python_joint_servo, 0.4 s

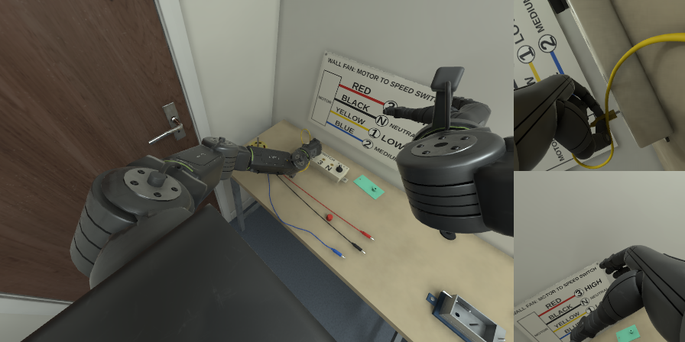R joints 148 4 -124 127 -133 69 25, 484 72 471, 63 68 -37, 75 -65 10, 81, tips 13 -10 103, 18 89 104, 3 90 105, -11 90 102, -24 88 86. L joints 46 37 -76 60 -44 -34 46, 687 341 61, 66 68 -33, -73 68 -5, 0, tips 13 -29 90, 16 -46 93, 5 -38 53, -9 -36 47, -19 -35 43. Torso joints 794. Camera 104 56 657, 42 45 -79, 72 -69 0
right.servo_j([2.576, 0.073, -2.164, 2.210, -2.330, 1.210, 0.429])
right.gripper.move(0.081)
right.move_thumb(0.013, -0.010, 0.103)
right.move_index(0.018, 0.089, 0.104)
right.move_middle(0.003, 0.090, 0.105)
right.move_ring(-0.011, 0.090, 0.102)
right.move_little(-0.024, 0.088, 0.086)
left.servo_j([0.804, 0.643, -1.326, 1.045, -0.773, -0.597, 0.799])
left.gripper.move(0.000)
left.move_thumb(0.013, -0.029, 0.090)
left.move_index(0.016, -0.046, 0.093)
left.move_middle(0.005, -0.038, 0.053)
left.move_ring(-0.009, -0.036, 0.047)
left.move_little(-0.019, -0.035, 0.043)
torso.move(0.794)

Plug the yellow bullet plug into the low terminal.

right.servo_j([2.578, 0.074, -2.163, 2.212, -2.328, 1.211, 0.429])
left.servo_j([0.810, 0.661, -1.326, 1.082, -0.740, -0.605, 0.767])
left.gripper.move(0.006)
left.move_thumb(0.015, -0.026, 0.090)
left.move_index(0.015, -0.053, 0.091)
left.move_middle(0.005, -0.036, 0.061)
left.move_ring(-0.009, -0.035, 0.052)
left.move_little(-0.018, -0.034, 0.047)
